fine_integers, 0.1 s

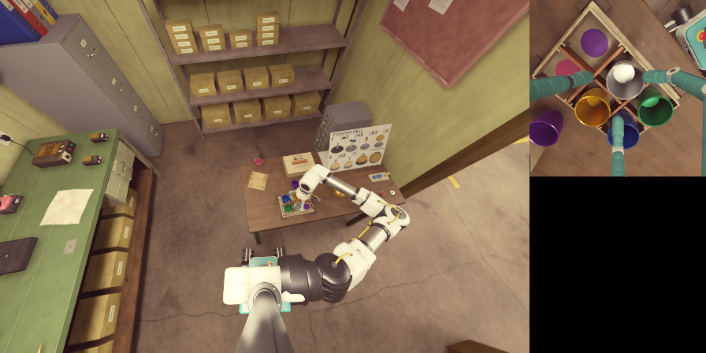R 412 -229 900, 0 0 -100, -41 91 0, 67, tips 0 -40 199, 35 20 199, -34 20 199. Base. Camera 45 -12 1939, 47 -1 -88, -3 -100 -1
41191,-22924,89972,6641,-30705,-59,6670,0,-3970,19867,3465,2021,19908,-3402,1995,19907,0,0,0

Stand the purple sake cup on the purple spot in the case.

46279,-22930,91939,7036,-30589,66,6836,0,-4112,19969,3533,2076,19911,-3486,2036,19910,-6,-1,-3
